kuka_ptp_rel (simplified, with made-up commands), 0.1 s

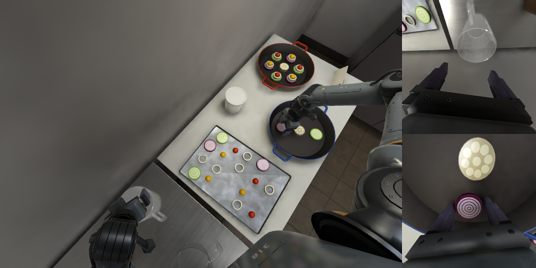R joints 52 75 -112 75 -31 3 35, 275 -603 1019, 0 0 -100, -86 51 0, 70. L joints -19 -9 -7 144 -48 -106 46, 335 144 1291, 42 0 -91, 0 100 0, 94. Torso joints 785. Base. Head -35 69. Camera 206 -32 1893, 30 -21 -93, -57 -82 0

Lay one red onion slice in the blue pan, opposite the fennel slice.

R: GRIP(69.6)
